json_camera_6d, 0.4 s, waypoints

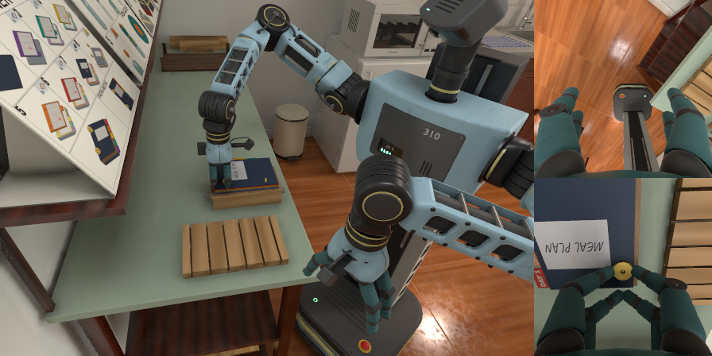R -130 7 882, -6 79 62, 19 61 -77, 19, tips 18 -17 130, 19 17 131, -19 6 127, -19 -6 128. L 130 186 530, -5 78 62, -67 -49 56, 112, tips 19 66 131, 19 -66 131, -19 -66 131, -19 66 131. Base. Camera 1449, 6 -78 -62
{"right": {"position": [-0.130, 0.007, 0.882], "rotation": [0.981, -0.072, 0.181, 0.187, 0.614, -0.767], "gripper": 0.019, "thumb": [0.018, -0.017, 0.130], "index": [0.019, 0.017, 0.131], "middle": [-0.019, 0.006, 0.127], "ring": [-0.019, -0.006, 0.128]}, "left": {"position": [0.130, 0.186, 0.530], "rotation": [-0.742, 0.386, -0.548, -0.668, -0.492, 0.559], "gripper": 0.112, "thumb": [0.019, 0.066, 0.131], "index": [0.019, -0.066, 0.131], "middle": [-0.019, -0.066, 0.131], "ring": [-0.019, 0.066, 0.131]}, "base": [0.000, 0.000, 0.000]}

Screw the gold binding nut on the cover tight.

{"right": {"position": [-0.130, 0.006, 0.883], "rotation": [0.989, -0.043, 0.145, 0.140, 0.619, -0.773], "gripper": 0.020, "thumb": [0.018, -0.019, 0.131], "index": [0.019, 0.019, 0.131], "middle": [-0.019, 0.008, 0.127], "ring": [-0.019, -0.008, 0.128]}, "left": {"position": [0.130, 0.185, 0.530], "rotation": [-0.743, 0.386, -0.547, -0.667, -0.493, 0.558], "gripper": 0.112, "thumb": [0.019, 0.066, 0.131], "index": [0.019, -0.066, 0.131], "middle": [-0.019, -0.066, 0.131], "ring": [-0.019, 0.066, 0.131]}, "base": [0.000, 0.000, 0.000]}
